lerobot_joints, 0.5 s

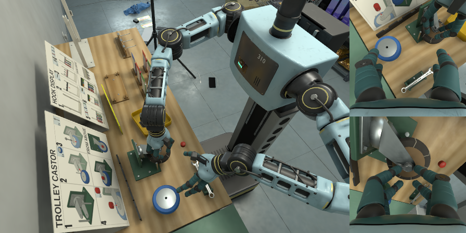R joints 84 1 -98 64 92 -77 -143, 495 63 904, -4 8 -100, -90 -44 0, 23, tips 18 -19 131, 19 20 131, -19 18 131, -19 -18 131. L joints 44 83 -60 136 58 -46 116, 449 206 965, 54 -35 -77, -55 -83 0, 112, tips 19 66 132, 19 -66 131, -19 -66 131, -19 66 131. Torso joints 721. Base. Camera 596 440 1672, -23 -54 -81, -93 38 1
{"right_j1.pos": 83.8, "right_j2.pos": 0.6, "right_j3.pos": -97.5, "right_j4.pos": 63.6, "right_j5.pos": 91.7, "right_j6.pos": -77.3, "right_j7.pos": -143.4, "right_grip.pos": 20, "right_thumb_x.pos": 18.3, "right_thumb_y.pos": -19.5, "right_thumb_z.pos": 131.0, "right_index_x.pos": 18.6, "right_index_y.pos": 19.5, "right_index_z.pos": 131.0, "right_middle_x.pos": -18.6, "right_middle_y.pos": 17.9, "right_middle_z.pos": 130.7, "right_ring_x.pos": -18.6, "right_ring_y.pos": -17.9, "right_ring_z.pos": 130.8, "left_j1.pos": 44.4, "left_j2.pos": 82.5, "left_j3.pos": -59.7, "left_j4.pos": 135.6, "left_j5.pos": 58.4, "left_j6.pos": -46.3, "left_j7.pos": 116.3, "left_grip.pos": 100, "left_thumb_x.pos": 18.8, "left_thumb_y.pos": 65.9, "left_thumb_z.pos": 131.6, "left_index_x.pos": 18.6, "left_index_y.pos": -65.7, "left_index_z.pos": 131.3, "left_middle_x.pos": -18.6, "left_middle_y.pos": -66.0, "left_middle_z.pos": 131.1, "left_ring_x.pos": -18.6, "left_ring_y.pos": 66.4, "left_ring_z.pos": 131.0, "t1.pos": 721.0, "forward.pos": 0.0, "left.pos": 0.0, "turn_left.pos": 0.0}

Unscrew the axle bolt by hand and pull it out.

{"right_j1.pos": 85.0, "right_j2.pos": 0.4, "right_j3.pos": -99.0, "right_j4.pos": 63.7, "right_j5.pos": 88.4, "right_j6.pos": -74.9, "right_j7.pos": -77.8, "right_grip.pos": 20, "right_thumb_x.pos": 18.1, "right_thumb_y.pos": -19.5, "right_thumb_z.pos": 131.0, "right_index_x.pos": 18.6, "right_index_y.pos": 19.4, "right_index_z.pos": 131.1, "right_middle_x.pos": -18.6, "right_middle_y.pos": 18.1, "right_middle_z.pos": 130.7, "right_ring_x.pos": -18.6, "right_ring_y.pos": -18.2, "right_ring_z.pos": 130.8, "left_j1.pos": 44.3, "left_j2.pos": 82.5, "left_j3.pos": -59.8, "left_j4.pos": 135.5, "left_j5.pos": 58.2, "left_j6.pos": -46.1, "left_j7.pos": 116.3, "left_grip.pos": 100, "left_thumb_x.pos": 18.8, "left_thumb_y.pos": 65.5, "left_thumb_z.pos": 131.9, "left_index_x.pos": 18.6, "left_index_y.pos": -65.7, "left_index_z.pos": 131.3, "left_middle_x.pos": -18.6, "left_middle_y.pos": -65.9, "left_middle_z.pos": 131.1, "left_ring_x.pos": -18.6, "left_ring_y.pos": 66.1, "left_ring_z.pos": 131.7, "t1.pos": 722.4, "forward.pos": 0.0, "left.pos": -0.1, "turn_left.pos": 0.0}
